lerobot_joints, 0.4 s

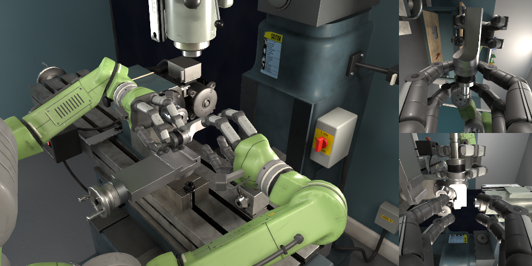R joints 20 -14 66 55 140 -128 -27, 505 -91 281, 12 99 0, 0 0 100, 41, tips 18 -32 146, 18 25 146, -18 25 146, -18 -26 146. L joints 2 -30 83 54 125 -120 148, 443 -37 267, -5 -99 -14, 0 -14 99, 28, tips 19 22 146, 18 -22 146, -18 -12 146, -18 12 146. Torso joints 761. Camera 80 -535 685, 55 63 -55, 75 -66 -1
{"right_j1.pos": 20.0, "right_j2.pos": -13.9, "right_j3.pos": 65.7, "right_j4.pos": 55.1, "right_j5.pos": 139.7, "right_j6.pos": -128.2, "right_j7.pos": -27.3, "right_grip.pos": 33, "right_thumb_x.pos": 18.3, "right_thumb_y.pos": -32.0, "right_thumb_z.pos": 145.8, "right_index_x.pos": 18.4, "right_index_y.pos": 25.2, "right_index_z.pos": 146.3, "right_middle_x.pos": -18.4, "right_middle_y.pos": 25.1, "right_middle_z.pos": 145.8, "right_ring_x.pos": -18.4, "right_ring_y.pos": -26.4, "right_ring_z.pos": 146.1, "left_j1.pos": 2.1, "left_j2.pos": -30.2, "left_j3.pos": 83.1, "left_j4.pos": 54.0, "left_j5.pos": 124.8, "left_j6.pos": -120.2, "left_j7.pos": 147.6, "left_grip.pos": 22, "left_thumb_x.pos": 18.5, "left_thumb_y.pos": 22.1, "left_thumb_z.pos": 145.7, "left_index_x.pos": 18.4, "left_index_y.pos": -22.2, "left_index_z.pos": 145.8, "left_middle_x.pos": -18.4, "left_middle_y.pos": -11.6, "left_middle_z.pos": 146.0, "left_ring_x.pos": -18.4, "left_ring_y.pos": 12.2, "left_ring_z.pos": 146.3, "t1.pos": 761.1}

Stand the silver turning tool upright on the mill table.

{"right_j1.pos": 29.3, "right_j2.pos": -15.0, "right_j3.pos": 67.3, "right_j4.pos": 57.6, "right_j5.pos": 139.5, "right_j6.pos": -127.1, "right_j7.pos": -24.8, "right_grip.pos": 56, "right_thumb_x.pos": 18.6, "right_thumb_y.pos": -43.5, "right_thumb_z.pos": 146.6, "right_index_x.pos": 18.4, "right_index_y.pos": 43.2, "right_index_z.pos": 147.3, "right_middle_x.pos": -18.4, "right_middle_y.pos": 43.1, "right_middle_z.pos": 146.8, "right_ring_x.pos": -18.4, "right_ring_y.pos": -43.4, "right_ring_z.pos": 147.1, "left_j1.pos": -0.8, "left_j2.pos": -34.1, "left_j3.pos": 81.5, "left_j4.pos": 59.5, "left_j5.pos": 119.6, "left_j6.pos": -109.1, "left_j7.pos": 138.5, "left_grip.pos": 11, "left_thumb_x.pos": 18.4, "left_thumb_y.pos": -6.3, "left_thumb_z.pos": 132.4, "left_index_x.pos": 18.4, "left_index_y.pos": 18.5, "left_index_z.pos": 123.2, "left_middle_x.pos": -18.4, "left_middle_y.pos": 27.0, "left_middle_z.pos": 119.6, "left_ring_x.pos": -18.4, "left_ring_y.pos": -28.6, "left_ring_z.pos": 118.8, "t1.pos": 761.3}
